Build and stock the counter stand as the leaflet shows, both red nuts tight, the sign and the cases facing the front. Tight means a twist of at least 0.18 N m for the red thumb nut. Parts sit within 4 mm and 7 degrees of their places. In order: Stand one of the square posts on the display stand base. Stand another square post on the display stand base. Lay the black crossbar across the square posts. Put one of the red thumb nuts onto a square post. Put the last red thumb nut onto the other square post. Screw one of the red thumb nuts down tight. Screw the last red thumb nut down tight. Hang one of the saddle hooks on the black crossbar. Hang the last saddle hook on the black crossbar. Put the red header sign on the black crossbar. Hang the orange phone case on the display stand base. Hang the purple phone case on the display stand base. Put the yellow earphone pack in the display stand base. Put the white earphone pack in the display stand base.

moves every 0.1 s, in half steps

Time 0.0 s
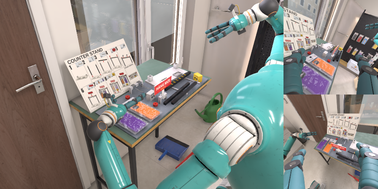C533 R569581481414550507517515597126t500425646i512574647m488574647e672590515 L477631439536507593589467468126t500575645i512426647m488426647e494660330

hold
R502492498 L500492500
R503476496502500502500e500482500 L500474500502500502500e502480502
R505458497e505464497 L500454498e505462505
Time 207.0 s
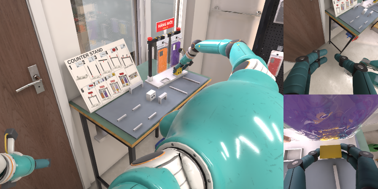C533 R550666567463584540575501567045t500468645i512530646m488531646e599596477 L421619346494574567600500508018t500518645i512483647m488484647e463549248

hold
hold
R500502500t500510498i500493499m500493499
Rt500504499i500497499m500497499
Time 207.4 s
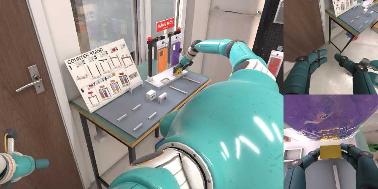C533 R550666567463584540575501567045t500468645i512530646m488531646e599596477 L421619346494574567600500508018t500518645i512483647m488484647e463549249

Rt500499500i500501500m500501500
Rt500498500i500502500m500502500
Rt500497500i500503500m500503500
Rt500497500i500504500m500504500
R500500500t500496500i500504500m500504500
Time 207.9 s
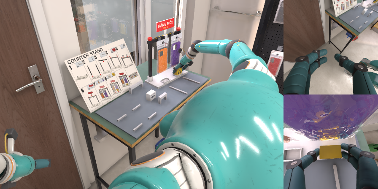C533 R550666567464584540575501567051t500465645i512533646m488534646e598596477 L421619346494574567600500508018t500518645i512483647m488484647e463549249

hold
hold
R507484493
R515464482
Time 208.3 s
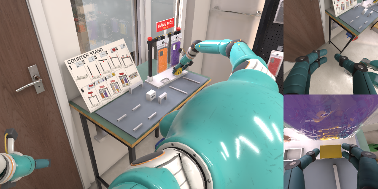C533 R550666567463584540575501567057t500462645i512536646m488536646e600595477 L421619346494574567600500508018t500518645i512483647m488484647e463549248

R513452466500498498500
R500454447t500498500i500502500m500502500
R478464430500496500500i500503500m500503500
R458476417500494500500
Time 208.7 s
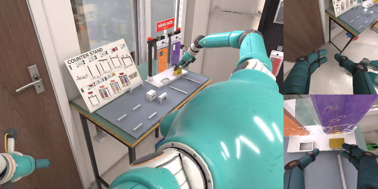C533 R550656556463584540573500568059t500461645i512537646m488537646e611583473 L421619346494574567600500508018t500518645i512483647m488484647e463549248

R446488411498494500500
R442492413498496502500
R440498412500496502500
R437500416
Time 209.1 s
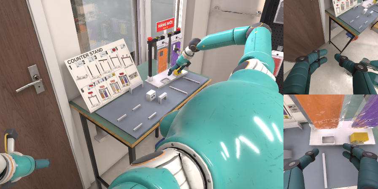C533 R540654539462584538571500570061t500460645i512539646m488539646e615576471 L421619346494574567600500508018t500518645i512483647m488484647e463549249

R435502416500496500500
R435504416500494500500
R437506416500494500500
R437506416500492502500
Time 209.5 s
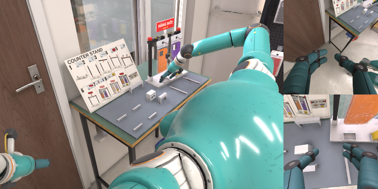C533 R524655518460584537568500573061t500460645i512539646m488539646e613578472 L421619346494574567600500508018t500518645i512483647m488484647e463549249

R441502421502490502500
R448502426502490500500
R458502441500492500500
R472502459
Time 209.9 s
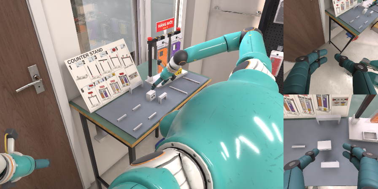C533 R513655502457583535563500578061t500460645i512539646m488539646e608582474 L421619346494574567600500508018t500518645i512483647m488484647e463549249

R485500478500498500500e489500504
R495500491
hold
hold
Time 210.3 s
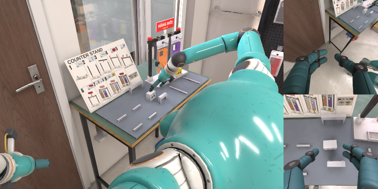C533 R511655499456583535562500578061t500460645i512539646m488539646e607582475 L421619346494574567600500508018t500518645i512483647m488484647e463549249

R495518505
R489536508500498502500
R484546510
R484546512
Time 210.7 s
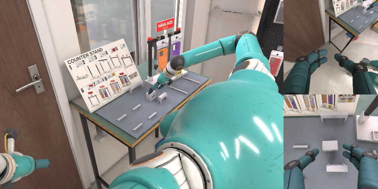C533 R509661500456583534562501579061t500460645i512539646m488539646e605587476 L421619346494574567600500508018t500518645i512483647m488484647e463549249

R484540510
R487532508
R489526508
R491520509
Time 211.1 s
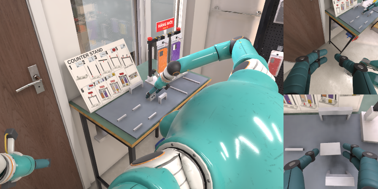C533 R506669502455583534562501579061t500460645i512539646m488539646e601593477 L421619346494574567600500508018t500518645i512483647m488484647e463549249

R493512505
hold
hold
Rt500504500i500496500m500496500
Rt500511500i500488500m500488500
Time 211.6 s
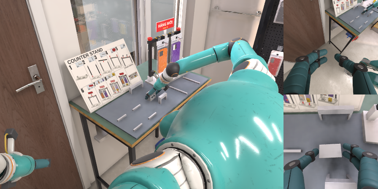C533 R505670503455583534562501579060t500461645i512538646m488538646e600594477 L421619346494574567600500508018t500518645i512483647m488484647e463549249

Rt500504500i500497500m500497500
Rt500502500i500498500m500498500
Rt500501500i500500501m500499500
Rt500506499i500495500m500495500
Rt500511498i500492499m500492499
Rt500512497i500491498m500491498
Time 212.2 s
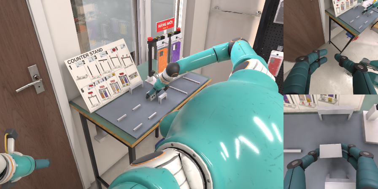C533 R505670503455583534562501579046t500468645i512531647m488531646e600594477 L421619346494574567600500508018t500518645i512483647m488484647e463549249

hold
Rt500511498i500491499m500491499
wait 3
R502480500
R507460505
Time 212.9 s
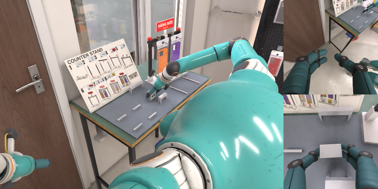C533 R505669503455583534562501579045t500469645i512531647m488531647e600593477 L421619346494574567600500508018t500518645i512483647m488484647e463549249

R526460528500504502500
R547476549500508500500
R560484563500508500500
R563486568500508500500
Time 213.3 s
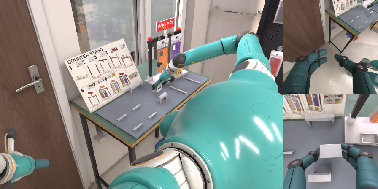C533 R515662515457582537566501575045t500469645i512531647m488531647e607586475 L421619346494574567600500508018t500518645i512483647m488484647e463549249

R567488570500508500500
R567488570500510500500
R567488570500510500500
R563490570500508500500
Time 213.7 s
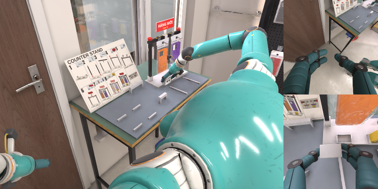C533 R530660530459582540571501571045t500469645i512531647m488531647e612581473 L421619346494574567600500508018t500518645i512483647m488484647e463549249

R549498566500508500500e502494498
R528506559500506500500e487506506
R502514541500504500500
R488518525
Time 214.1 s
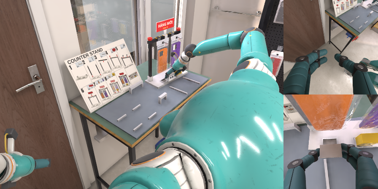C533 R534661541461582541573501568045t500469645i512531647m488531647e611582473 L421619346494574567600500508018t500518645i512483647m488484647e463549248

R488512510
hold
hold
hold
hold
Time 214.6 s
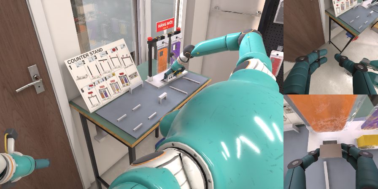C533 R533662542461582541573501568045t500469645i512531647m488531647e609584474 L421619346494574567600500508018t500518645i512483647m488484647e463549248

R497502504
R493502505
R491502507
R493500507
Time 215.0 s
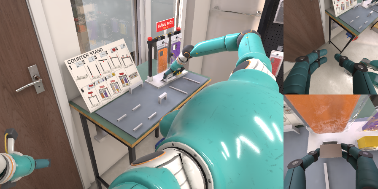C533 R532663543461582541573501568045t500469645i512531647m488531647e608585475 L421619346494574567600500508018t500518645i512483647m488484647e463549248

R493502507
R491502507
R491502507
R493500507500500498500
